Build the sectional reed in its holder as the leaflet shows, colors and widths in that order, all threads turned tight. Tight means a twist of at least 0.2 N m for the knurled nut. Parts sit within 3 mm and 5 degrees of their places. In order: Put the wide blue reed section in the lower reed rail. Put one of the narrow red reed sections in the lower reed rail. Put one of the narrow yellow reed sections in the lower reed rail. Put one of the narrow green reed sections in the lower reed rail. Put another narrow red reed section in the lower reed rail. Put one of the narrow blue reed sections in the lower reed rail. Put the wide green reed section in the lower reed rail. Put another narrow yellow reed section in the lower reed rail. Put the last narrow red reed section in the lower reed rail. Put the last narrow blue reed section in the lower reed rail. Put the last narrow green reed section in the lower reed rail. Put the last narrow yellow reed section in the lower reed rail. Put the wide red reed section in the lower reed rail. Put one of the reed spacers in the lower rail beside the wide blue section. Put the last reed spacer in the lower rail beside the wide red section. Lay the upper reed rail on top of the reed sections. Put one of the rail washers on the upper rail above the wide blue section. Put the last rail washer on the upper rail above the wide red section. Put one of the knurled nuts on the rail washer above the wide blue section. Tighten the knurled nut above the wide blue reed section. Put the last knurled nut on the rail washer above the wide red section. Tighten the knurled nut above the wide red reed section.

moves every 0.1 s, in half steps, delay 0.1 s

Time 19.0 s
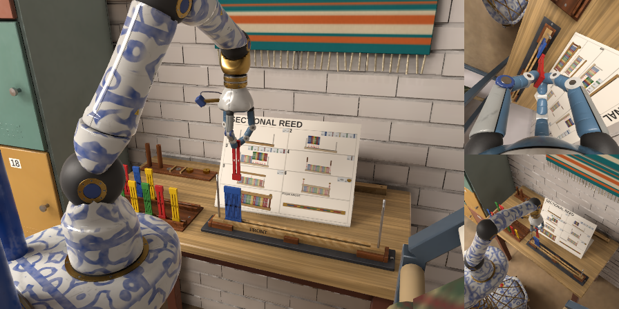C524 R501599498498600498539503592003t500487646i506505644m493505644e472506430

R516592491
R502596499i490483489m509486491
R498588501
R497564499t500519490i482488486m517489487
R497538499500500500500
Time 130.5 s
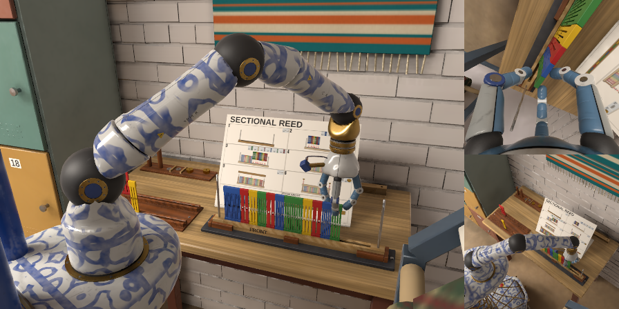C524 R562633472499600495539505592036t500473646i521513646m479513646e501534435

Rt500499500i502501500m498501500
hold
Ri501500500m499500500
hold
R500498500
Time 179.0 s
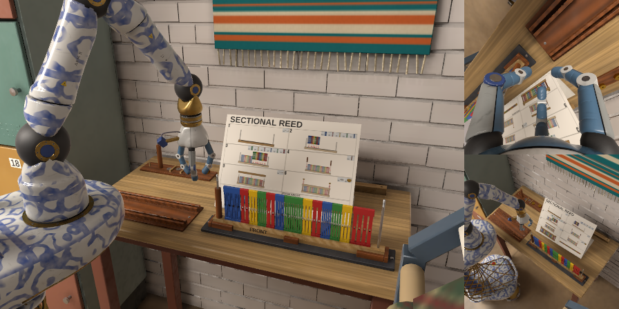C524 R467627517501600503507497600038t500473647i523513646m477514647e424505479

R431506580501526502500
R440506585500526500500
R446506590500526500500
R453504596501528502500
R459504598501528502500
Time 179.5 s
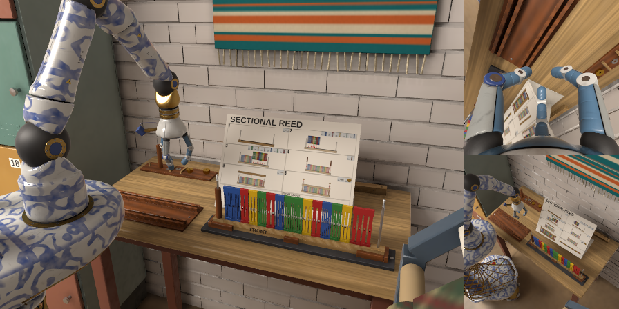C524 R450628540502600502531497595038t500473647i523513646m477514647e418506491

R461506599501526502500
R463506598501526502500
R463506598500526500500
R461506599500526500500
R461504599501526502500
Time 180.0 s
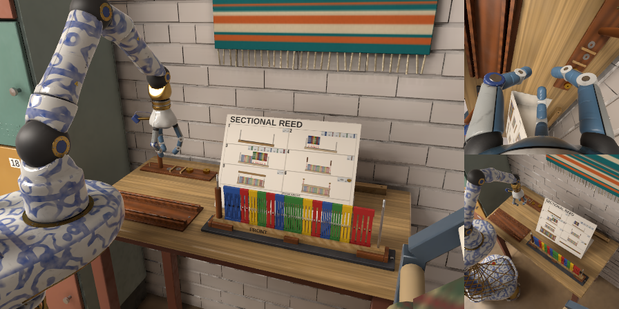C524 R439630568501600501555499584038t500473647i523513646m477514647e414515507

R465504597503526501500
R465506597502526499500
R463506598500526500500
R466506594501524502500
R470506584503522501500
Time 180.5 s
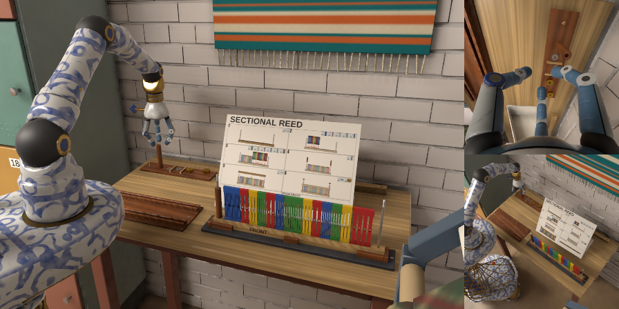C524 R428631595500600500574501567038t500473647i523513646m477514647e409529524

R482512552502514499500
R493518523502506499500
R499512507
R501504502
hold
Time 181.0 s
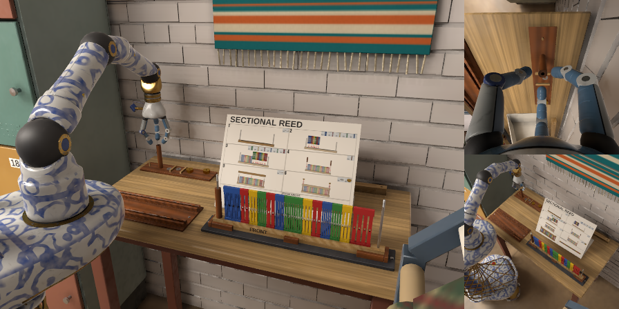C524 R424634605500600500580500560038t500473647i523513646m477514647e407541532

hold
R504506500
R504514500503500501500
R503524501
R503530501
R501528502
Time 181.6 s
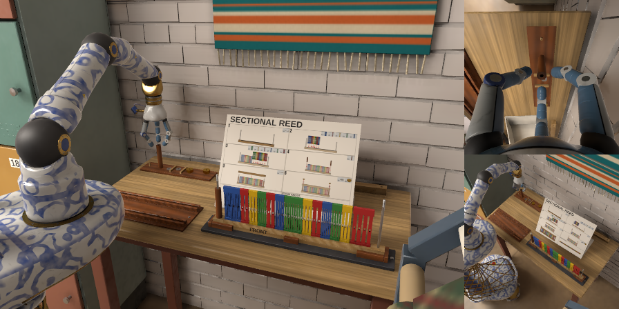C524 R425637605499600501580500560038t500473647i523513646m477514647e408542532

R500518500
R499508498
hold
R500500500
hold
Rt500503500i499499501m503498500
Rt500509500i494496501m508495500
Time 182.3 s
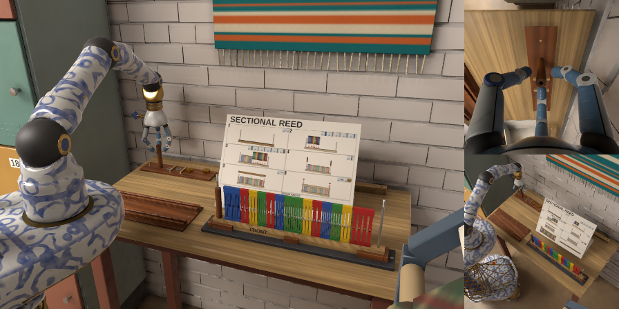C524 R425642605499600502580500560038t500473647i523513646m477514647e408544533

Rt500512500i490494500m511493500
Rt500509500m505497500
Rt500504498i493496497m507496497
Rt500502500i498499500m503498499
Rt500503499i497498499m504498498
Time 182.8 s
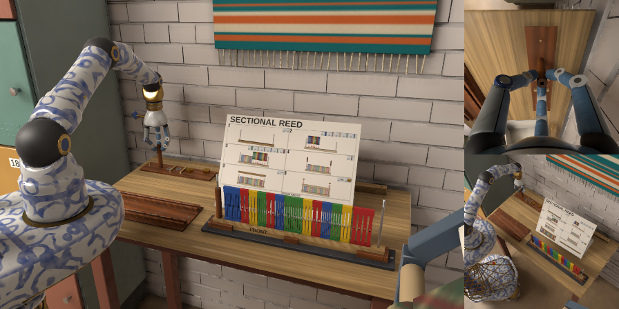C524 R425642605499600502580500560016t500485647i514508646m486508647e408544533

Rt500508497i492495496m509495496
Rt500510496i488493494m512493494
hold
Rt500508496i489494494m510494494
hold
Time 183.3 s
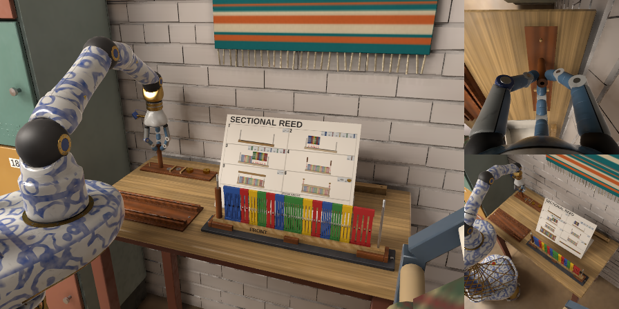C524 R425642605499600502580500560012t500486646i513507646m488507646e408544533

Rm510494495
hold
hold
R500486500
R503470497
R511454482
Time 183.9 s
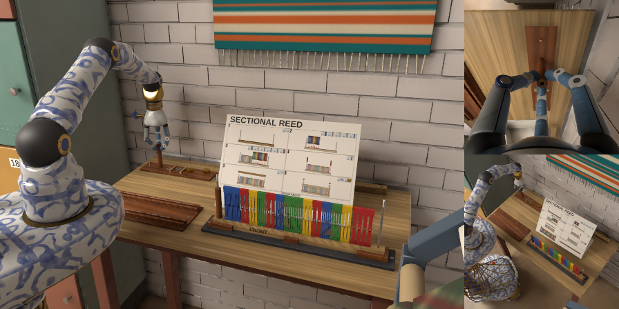C524 R425641605499600502580500560012t500486646i513507646m488507646e408543533

R523448463
R538454439
R551466418t500509496i487493493m512493493
R555472409t500510495i487492492m513493492
R557472408t500511494i485492491m514492491
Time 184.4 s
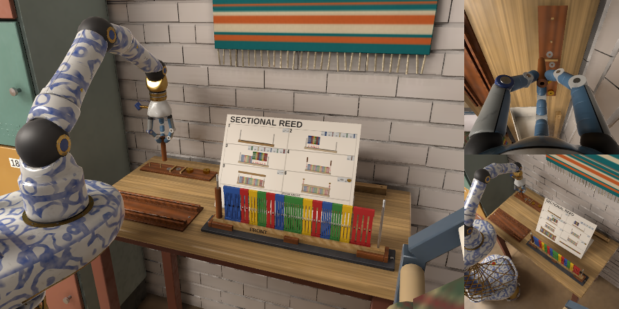C524 R433629593499600502580499560012t500486646i513507646m488507646e411529523

R557472408i484491490m515492491
R555474409
R556474411i484491491
R557472408
R557472408
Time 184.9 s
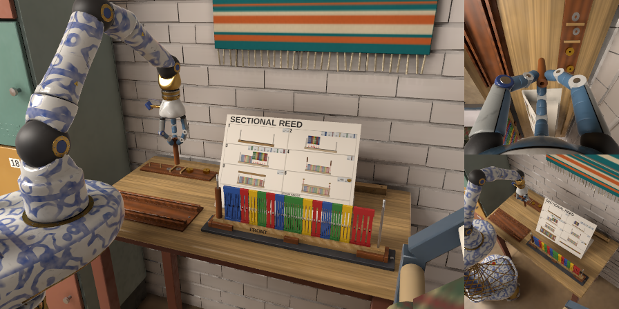C524 R449622568500600502580499560012t500487646i513507646m488507646e416515507

R556474411
R556474411
R557474408498500501500
R557472408
R556474411
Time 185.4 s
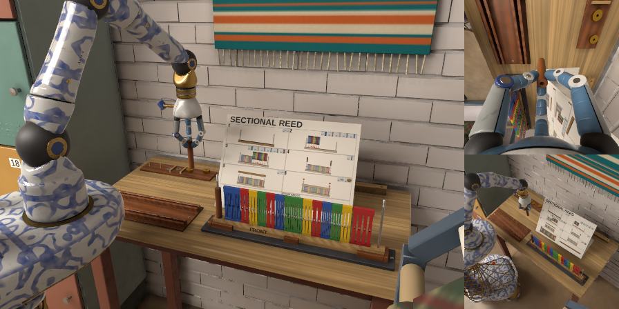C524 R464615542499600502580499560012t500487646i513507646m488507646e418507492

R552476417498500501500
R549476423
R535482442
R522490466
R510496484
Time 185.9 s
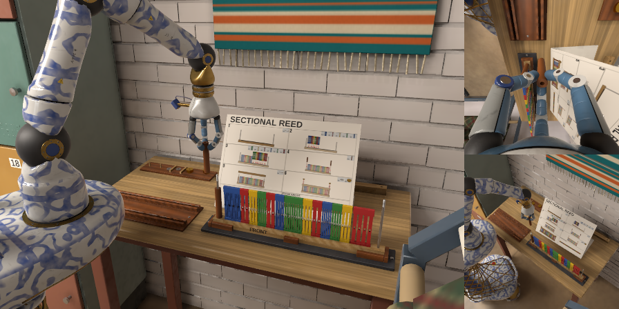C524 R478608521499600502580500560012t500487646i513507646m488507646e420504482

hold
hold
Ri484491490m514493492
hold
hold
B501498500
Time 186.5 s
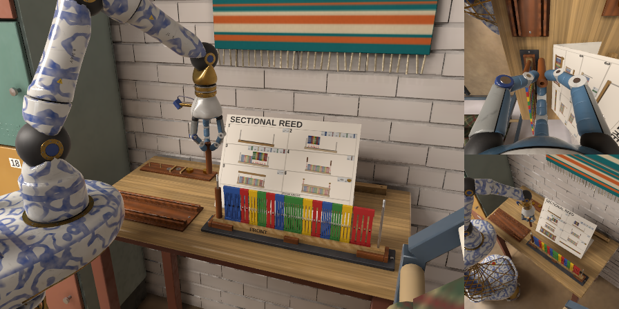C524 R479608519499600501580500560012t500487646i513507646m488507646e420504481

B504492500
B509482500
B514472500
B518465500
B522458500
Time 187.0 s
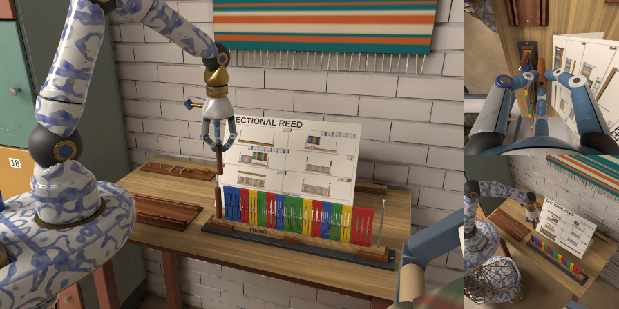C524 R489608516499600501580500560012t500487646i513507646m488507646e428504479

B525451500
B527446500
B529443500
B530442500
B530442500
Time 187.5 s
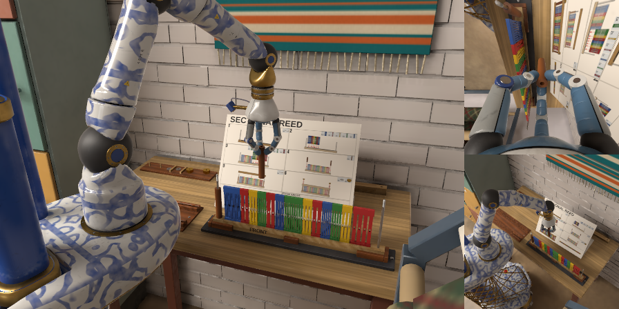C524 R520608507499600501580500560012t500487646i513507646m488507646e458504471

B529443500
B527447500
B524452500
B521458500
B517467500
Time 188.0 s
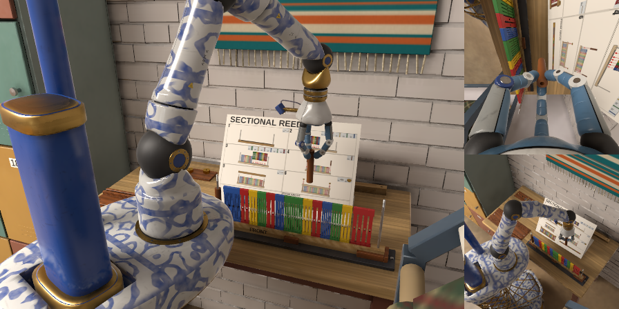C524 R552608499499600501580500560012t500487646i513507646m488507646e490504462

B513475500
B508484500
B503493500
hold
hold
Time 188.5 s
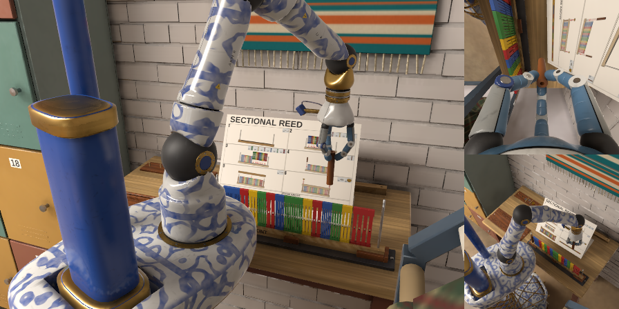C524 R562608496499600501580500560012t500487646i513507646m488507646e503504458

hold
hold
hold
R507496490
R516490477
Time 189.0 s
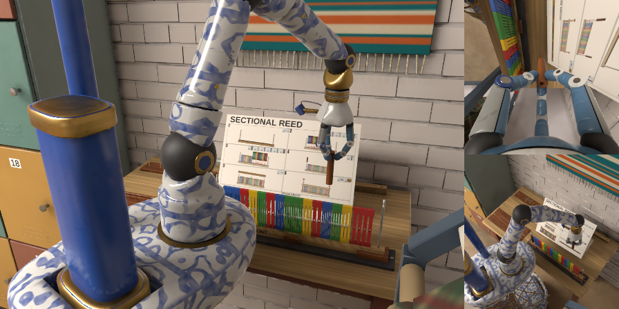C524 R562608495499600501580500560012t500487646i513507646m488507646e503504458

R527482457
R538476439
R548470428497500499500t501511495i483491490m513493493
R552468421t501511495
R554468421t501511495
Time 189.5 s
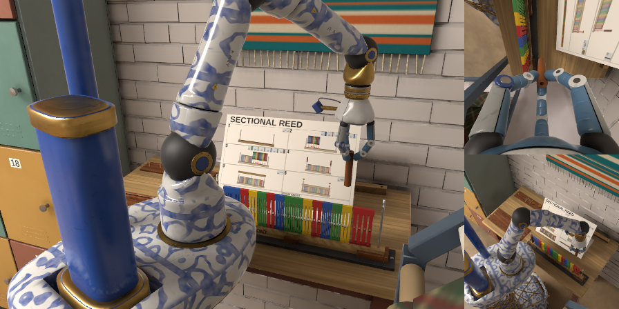C524 R572602480500600501580500560012t500487646i513507646m488507646e504503454

R552468421t501511494
R549472425497500499500t501511494
R543476434t501511494
R529490456t501511494
R514504478t501511494
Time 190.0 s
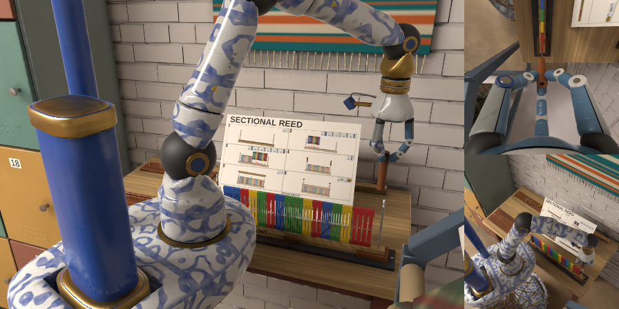C524 R585594460500600500580500560012t500487646i513507646m488507646e510504449

R506506493t501511494
Rt501511494
Rt501511495
Rt501511495
Rt501511495
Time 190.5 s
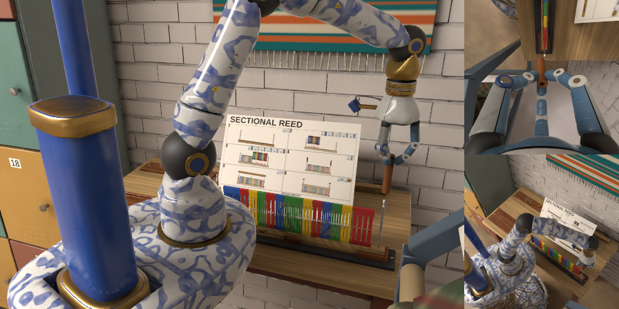C524 R587595459500600499580500560012t500487646i513507646m488507646e511505449

Rt501511494i483490489
R500502500t501511494
R501506502t501511494
R500512504t501511494i484491490
R501516508502500499500t501511494
R501518508504500498500t501511495
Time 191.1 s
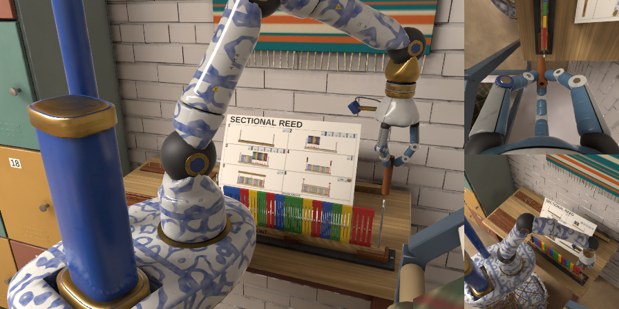C524 R587597459500600499580501560012t500487646i512507646m488507646e512505449

R502518504t501511495
R501514502t501511495
Rt501511494i483490489
Rt501511494
Rt501511494
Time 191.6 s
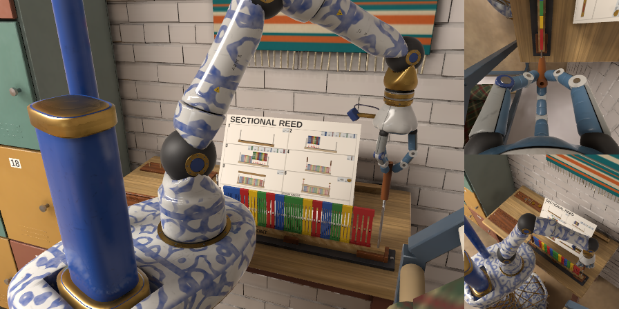C524 R587600461501600501580499560012t500487646i512507646m488507646e513506449

Rt501511494i484491490
Rt501511494
R499502498t501511494
R501506497499502498500t501511495
R502506499t501511495
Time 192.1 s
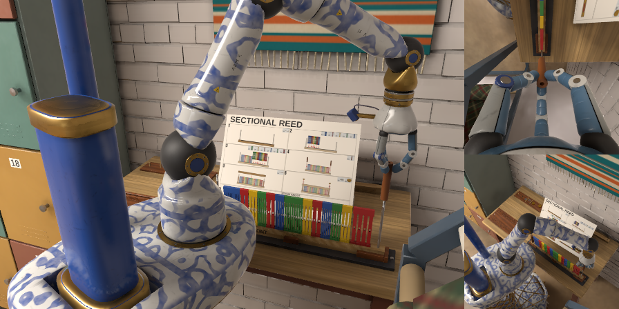C524 R587601460501600501580499560012t500487646i512507646m488507646e513506449

R500506500t501511495
Rt501511494i483490490m513494493
Rt501511494
Rt501511494
Rt501511494i484491490
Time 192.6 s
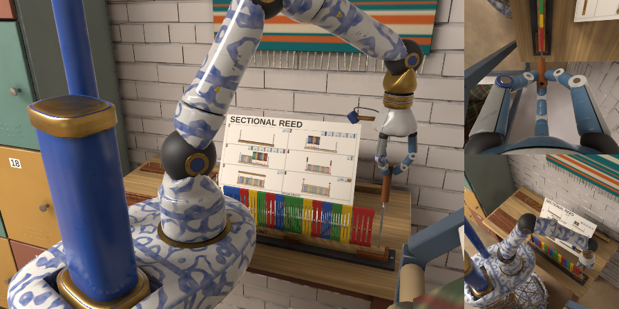C524 R587602460501600500580499560012t500487646i513507646m488507646e513506450

R500502500t501511495
R500506500t501511495
R500512500t501511495
R500518500t501511494i483490489
R500522500t501511494
R500520500t501511494i484491490
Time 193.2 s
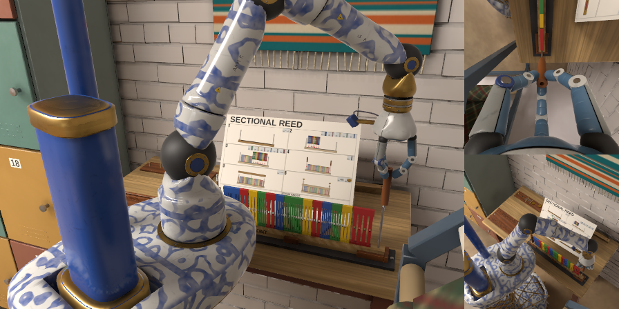C524 R587605460501600500580499560012t500487646i513507646m488507646e514507450

R500514500t501511494
R500508500t501511494
Rt501511494
Rt502511494
Rt502511495
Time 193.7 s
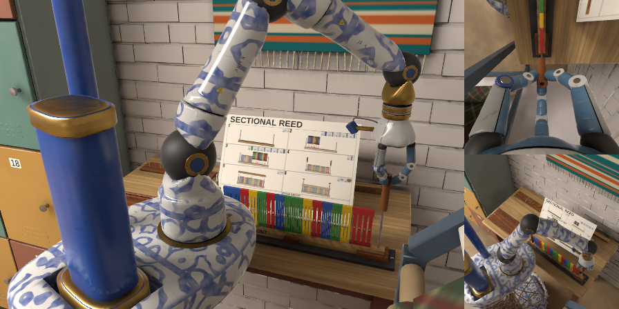C524 R587608460501600500580499560012t500487646i512507646m488507646e515507450

R500502500t502511495
R500512500t502511495
R500524500t502511494
R500542500t502511494
R500560500t502511494
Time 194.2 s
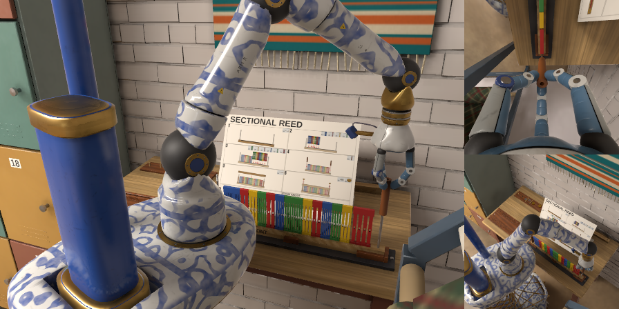C524 R587612460501600500580499560012t500487646i512507646m488507646e517508451

R500570500t502511494
R500570500t502511494
R500566500t502511494
R500558500t502511494
R500542500t502511494
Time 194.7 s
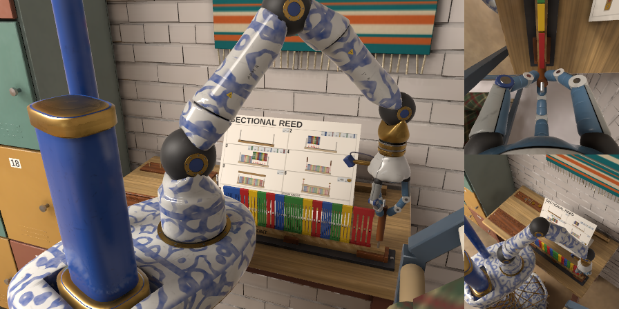C524 R587631460501600500580499560012t500487646i513507646m488507646e525514453

R500526500t502511494
R500512500t502511494
Rt502511495
Rt502511495
Rt502511495
Rt501508496i488493493m510495495
Rt500503499i496498498m503498499
Rt500499500i501500500m499500500
Rt500499500i501501500m499501500
Rt500498500i501501500m498501500
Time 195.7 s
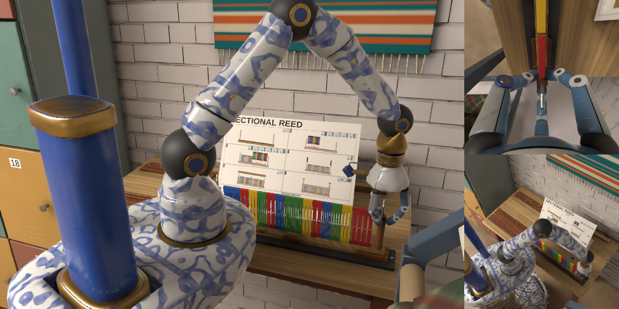C524 R587636460502600500580499560015t500485646i514508646m487508647e528517454

Rt500498500i501501500m498501500
Rt500494500i505503500m495503500
Rt500488500i510506500m490506500
Rt500484500i514508500m486508500
Rt500484500i513508500m486508500
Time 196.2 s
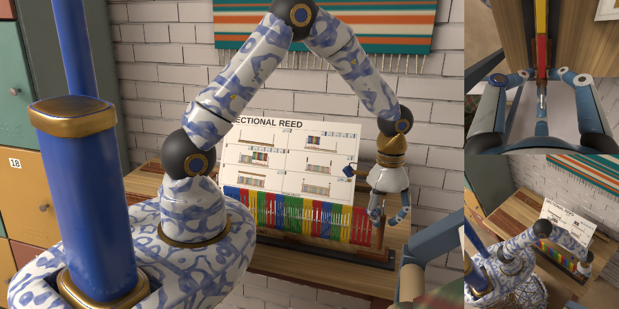C524 R587636460501600500580499560031t500476646i521512646m480512646e528517454

hold
hold
hold
hold
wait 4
R500496500
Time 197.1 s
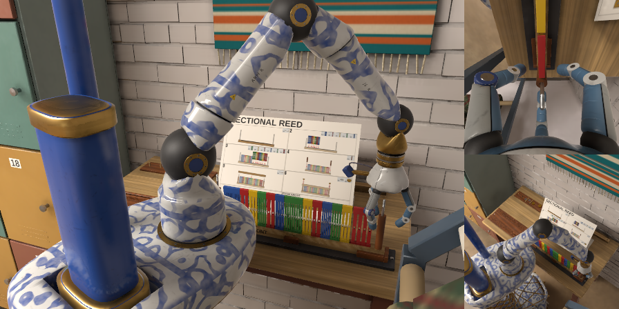C524 R587636460501600500580499560058t500463646i531519646m468518646e528517454

R500486500
R500472500
R499454503500498500500
R498438510
R492434536498494501500
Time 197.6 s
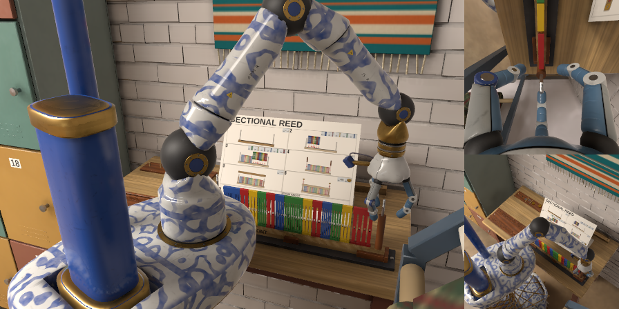C524 R587628461502600500580498560058t500463646i531519646m468519646e525514453

R486434566498490501500
R482438581500488500500
R482442585500486500500
R481444588501484502500
R481446588501484502500
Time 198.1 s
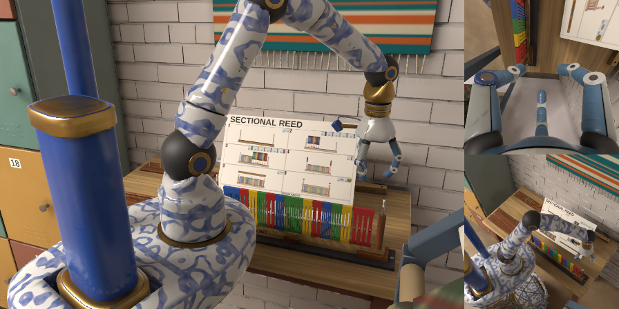C524 R583610480502600500573499569058t500463646i531519646m468519646e515509457

R481448588500486500500
R480450591500486500500
R479456593502486499500
R479462595503484501500
R478466598504484500500
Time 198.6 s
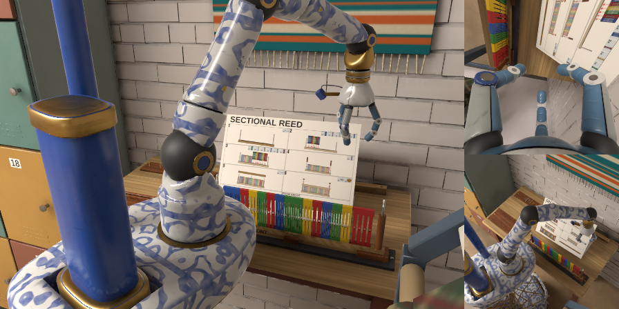C524 R577597506502600501562498578058t500463646i531519646m468519646e511509463

R479470599504484498500
R477478600504484498500
R477484600505484498500
R478488602507482497500
R479492599507484497500
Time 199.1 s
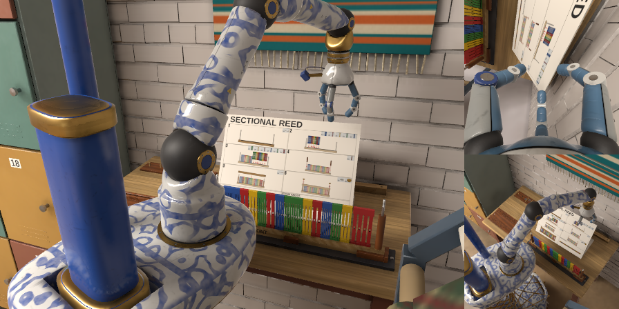C524 R571590534503600504549495587058t500463646i531519646m468519646e512514473

R478498598508484499500
R480500586506486499500
R487500563505490498500
R491500539504494498500
R497500517
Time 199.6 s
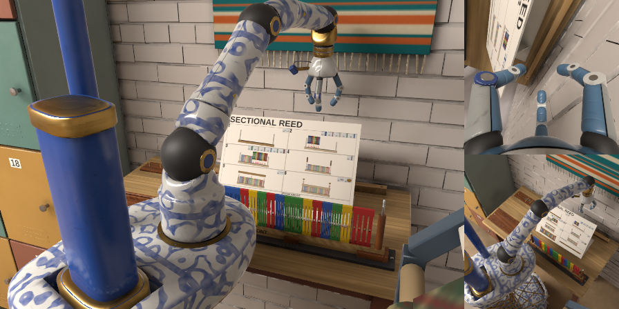C524 R566589556504600509538490592058t500463646i531519646m468519646e514524485

R500500504502498499500
hold
hold
hold
hold
hold
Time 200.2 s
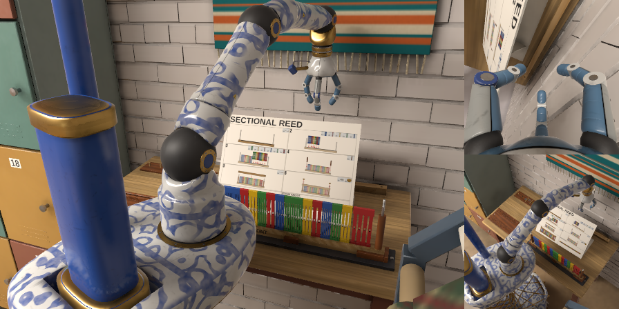C524 R565589557504599510537489592058t500463646i531519646m468519646e514525486

R502500499
hold
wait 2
R500510504
R500522511
R504538518
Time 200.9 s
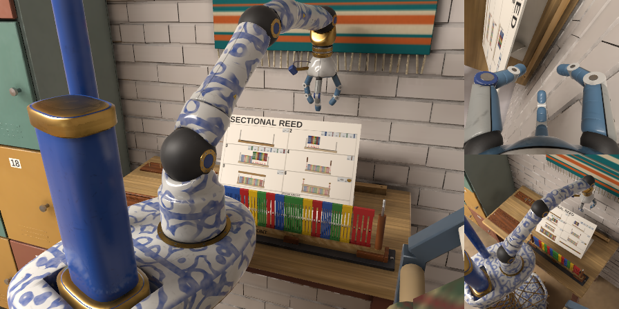C524 R566590558504599510537489592058t500463646i531519646m468519646e514526487

R504552523499500503500
R502560523
R503562521
R502564514500500500500
R501566508498500501500
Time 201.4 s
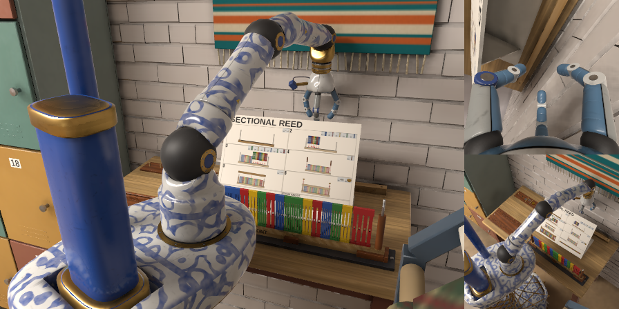C524 R566604563503600509537491592058t500463646i531519646m468519646e517534492

R502570504
R501572502498500501500
R500570500
R500570500
R500568500498500501500
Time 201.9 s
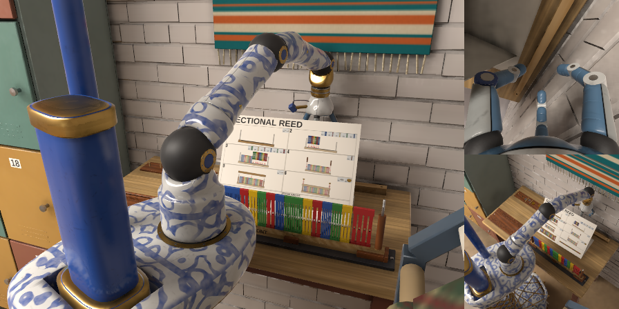C524 R567624565502600507537493593058t500463646i531519646m468519646e520542496

R503564501
R503562501
R500558500
R501556502500500500500
R501554502
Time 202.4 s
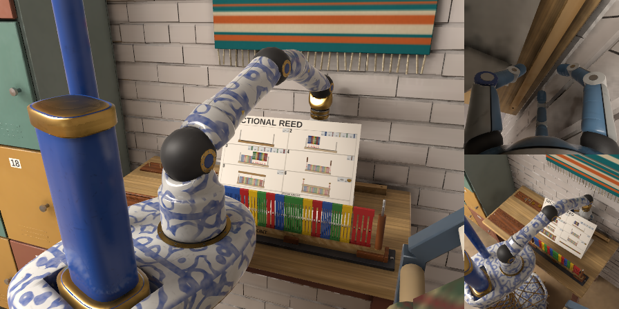C524 R567642565501600506537494593058t500463646i531519646m468519646e522551499

R501542502
R500528500500500500500
R500514500
hold
R500500500
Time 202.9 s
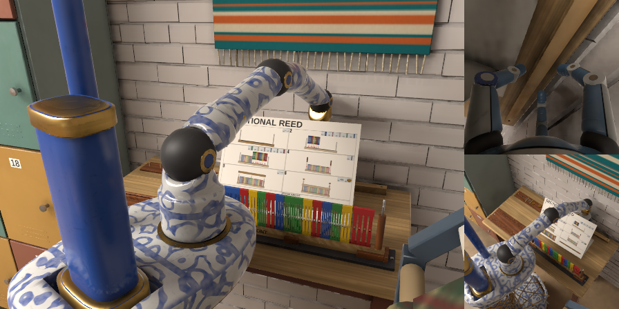C524 R567652565501600505537495593058t500463646i531519646m468519646e524557501

hold
hold
R503508503
R504518505499498498500
R504528505
R503534503500500500500
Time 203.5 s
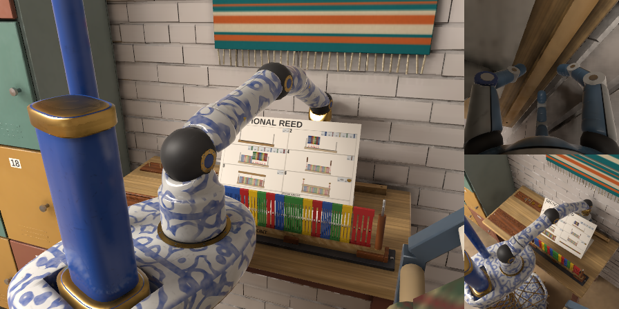C524 R568655566501600505536495593058t500463646i531519646m468519646e524560502

R503530501
R500524500
R500512500
R500504500
hold
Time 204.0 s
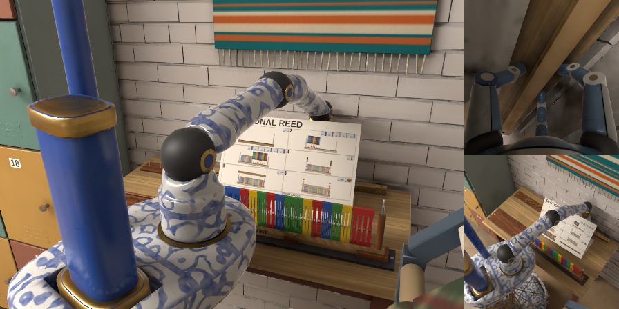C524 R568661566501600505536495593058t500463646i531519646m468519646e525566503

hold
Rt500502500i499499500m502499500
Rt500508500i494496500m507496500
Rt500511500i491494500m510494500
Rt500511500i491494500m510494500
Rt500509500i491495500m506497500
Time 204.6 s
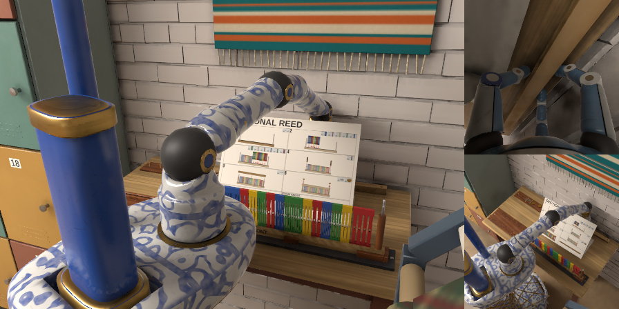C524 R568661566501600505536495593042t500472646i526515646m475515647e525566503

Rt500505498i493496498m507495497
Rt500513494i484490492m517489491
Rt500522489i475484484m527484483
Rt500523488i476485484m525484483
Rt500526487i483485488m517484488
